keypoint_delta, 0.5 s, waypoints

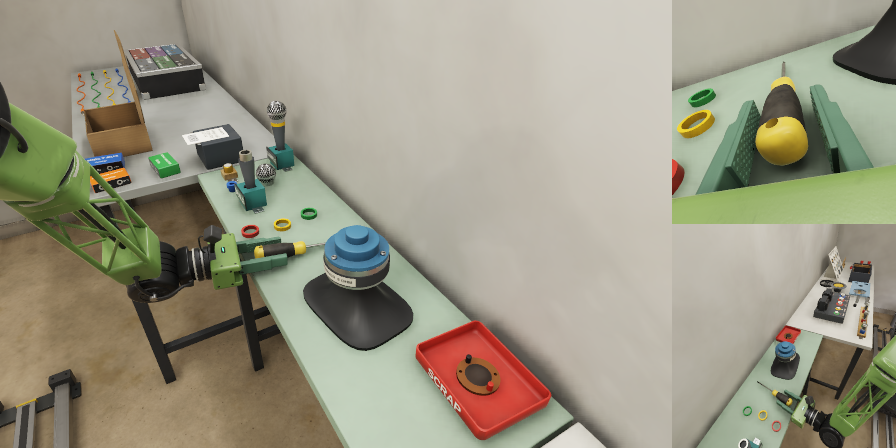R -117 514 658, 95 5 31, 31 0 -95, 48. Base. Camera 530, -1 57 82, 100 2 0

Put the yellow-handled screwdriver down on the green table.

R497470498487500538513500463 B500500500
